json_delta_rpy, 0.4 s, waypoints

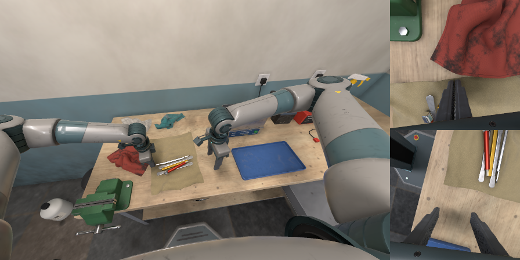R 424 -139 1022, -1 0 -100, 99 16 -1, 70. L 499 174 918, -1 0 -100, 99 17 -1, 3. Base. Head -8 48. Camera 134 -11 1578, 66 -9 -75, -14 -99 0

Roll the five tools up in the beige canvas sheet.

{"right": {"position": {"x": 0.0, "y": 0.1, "z": 0.0}}, "left": {"position": {"x": 2.2, "y": -12.4, "z": 0.1}, "grip": 0.05}, "base": {"forward": -0.1, "left": 0.0, "turn_left": 0.0}}
